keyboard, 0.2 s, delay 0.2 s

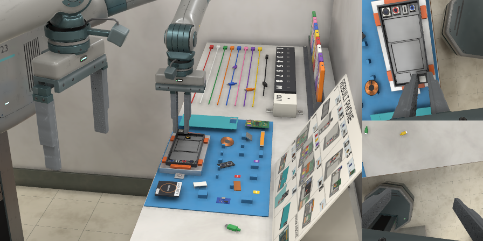R -174 454 847, 0 100 0, -43 0 -90, 128. L -6 719 1422, 0 100 0, -99 -1 16, 19. Base. Camera 768, 0 44 90, 100 1 0

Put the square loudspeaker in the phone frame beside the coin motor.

L> f4 x1
